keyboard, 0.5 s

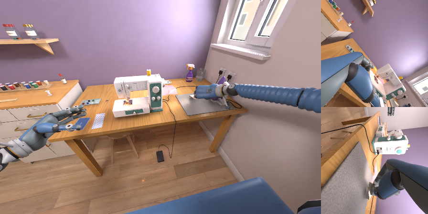R 341 509 837, 4 60 80, -100 -4 8, 0, tips 27 65 198, 30 89 201, 11 72 101, -19 69 90. L -457 406 442, 90 3 44, 44 -3 -90, 154, tips 26 17 196, 37 -167 198, 7 -168 200, -22 -169 194. Camera 1346, 0 60 80, 100 0 0

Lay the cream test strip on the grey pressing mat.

R> d5 f32 s33
